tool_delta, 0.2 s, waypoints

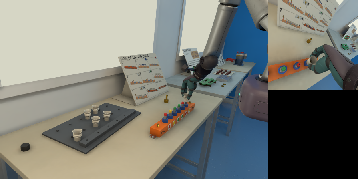R 303 323 986, 0 100 0, -25 0 97, 22, tips 15 29 124, 24 66 125, 6 66 125, -10 43 56, -22 41 51. Base. Camera 418, 2 29 96, 100 -6 0

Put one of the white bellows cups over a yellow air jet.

R500500512500500502485t503528489i497485495m500486494r501500500l500500500 B501500500
